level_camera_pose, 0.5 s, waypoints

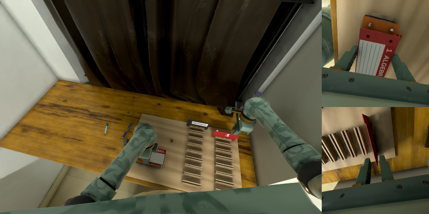R 387 667 346, 0 100 0, 23 0 97, 20. L -59 704 239, 1 100 0, 23 0 97, 76. Base. Camera 1541, 0 80 60, 100 0 0
R597667337500600500523500597020 L485676310501600500523500597076 B500500500

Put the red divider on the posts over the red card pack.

R596669337500600499522501597020 L483676310501600500523500597073
